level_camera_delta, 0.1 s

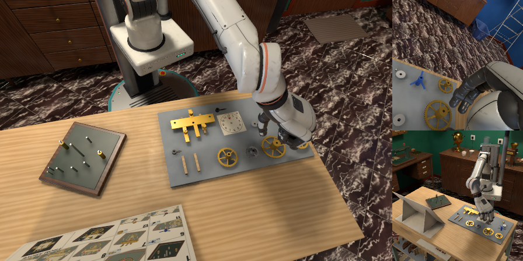R 253 537 300, -2 100 1, 100 2 -9, 38, tips 21 37 176, 34 96 178, 9 96 178, -14 57 94, -30 56 84. Base. Camera 661, 4 87 49, 100 -5 0

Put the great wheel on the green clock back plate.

R530512498499501498501t500500500i500500500m500499500r500501500l500500500
